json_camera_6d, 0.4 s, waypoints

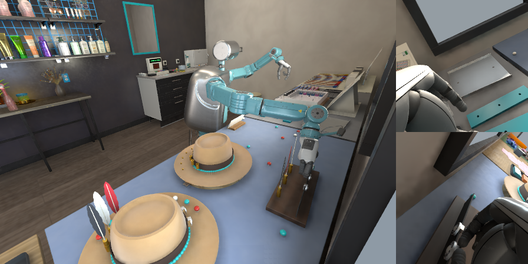R 399 160 650, 14 92 37, -67 37 -65, 0, tips 18 35 106, 19 55 108, 7 44 68. L 650 -415 1367, -17 97 19, -74 -25 62, 20, tips 15 -23 124, 15 -71 125, 7 -44 74. Base. Camera 1320, -6 -90 -44
{"right": {"position": [0.399, 0.160, 0.650], "rotation": [0.731, 0.157, -0.664, -0.667, 0.367, -0.648], "gripper": 0.000, "thumb": [0.018, 0.035, 0.106], "index": [0.019, 0.055, 0.108], "middle": [0.007, 0.044, 0.068]}, "left": {"position": [0.650, -0.415, 1.367], "rotation": [-0.646, 0.031, -0.763, -0.743, -0.252, 0.620], "gripper": 0.020, "thumb": [0.015, -0.023, 0.124], "index": [0.015, -0.071, 0.125], "middle": [0.007, -0.044, 0.074]}, "base": [0.000, 0.000, 0.000]}

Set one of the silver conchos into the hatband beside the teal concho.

{"right": {"position": [0.395, 0.106, 0.624], "rotation": [0.731, 0.158, -0.664, -0.668, 0.367, -0.648], "gripper": 0.000, "thumb": [0.019, 0.041, 0.103], "index": [0.020, 0.050, 0.105], "middle": [0.007, 0.044, 0.064]}, "left": {"position": [0.635, -0.383, 1.327], "rotation": [-0.881, 0.120, -0.459, -0.469, -0.359, 0.807], "gripper": 0.020, "thumb": [0.015, -0.022, 0.124], "index": [0.015, -0.071, 0.125], "middle": [0.007, -0.044, 0.073]}, "base": [0.000, 0.000, 0.001]}
